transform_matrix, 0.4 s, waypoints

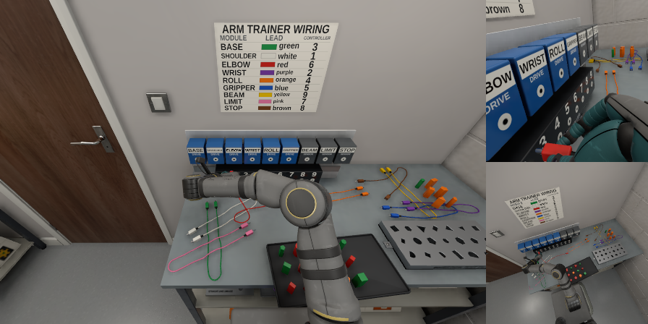R 568 198 159, 80 4 -60, 5 -100 0, 1, tips 13 30 104, 13 50 105, 6 38 53. Base. Camera 25 159 667, 77 -1 -63, -1 -100 0
matrix: 0.601 0.054 0.797 0.568 0.030 -0.999 0.045 0.198 0.798 -0.003 -0.602 0.159; gripper: 0.001; thumb: 0.013 0.030 0.104; index: 0.013 0.050 0.105; middle: 0.006 0.038 0.053
base: 0.000 0.000 0.000

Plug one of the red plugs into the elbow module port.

matrix: 0.600 -0.084 0.796 0.590 -0.053 -0.996 -0.066 0.195 0.798 -0.003 -0.602 0.177; gripper: 0.000; thumb: 0.014 0.039 0.102; index: 0.014 0.042 0.103; middle: 0.006 0.037 0.053
